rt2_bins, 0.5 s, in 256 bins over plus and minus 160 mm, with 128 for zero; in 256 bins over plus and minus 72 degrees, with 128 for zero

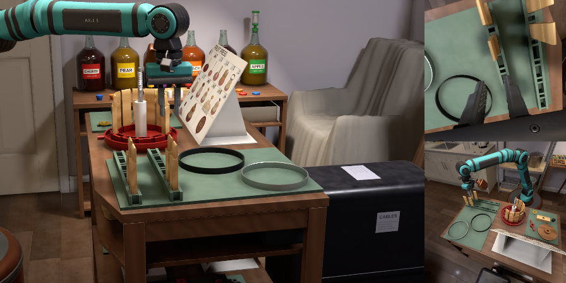R 642 -575 205, 1 0 -100, -98 18 0, 26. Camera 155 -1996 594, 37 88 -30, 92 -39 1

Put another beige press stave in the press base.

0 123 113 101 128 128 132 195
